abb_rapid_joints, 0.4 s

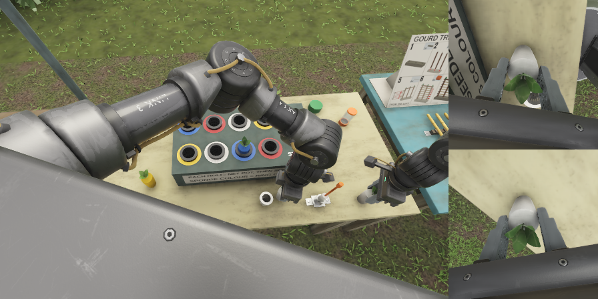R joints 82 46 -122 99 -54 -11 58, 457 -364 57, 0 0 -100, 99 -13 0, 37. L joints 77 -19 -117 79 -65 -8 101, 380 -98 57, 0 0 -100, -100 -3 0, 38. Torso joints 836. Base. Camera 112 20 728, 46 15 -87, 31 -95 0
T_ROB_R: MoveAbsJ [82.2,46.4,-121.5,99.1,-53.9,-10.8,58.4], vmax, fine, tool0;
T_ROB_R: g_MoveTo 37.1;
T_ROB_L: MoveAbsJ [76.8,-18.8,-117.0,79.0,-65.5,-8.1,101.1], vmax, fine, tool0;
T_ROB_L: g_MoveTo 38.4;
Set_torso [836.2];
Set_base [0.0,0.0,0.0];

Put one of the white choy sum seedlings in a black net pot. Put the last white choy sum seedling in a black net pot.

T_ROB_R: MoveAbsJ [82.8,46.6,-121.4,99.7,-54.5,-10.6,58.7], vmax, fine, tool0;
T_ROB_R: g_MoveTo 34.2;
T_ROB_L: MoveAbsJ [78.0,-18.5,-115.9,80.7,-66.5,-7.8,102.2], vmax, fine, tool0;
T_ROB_L: g_MoveTo 35.9;
Set_base [-0.1,0.0,0.0];
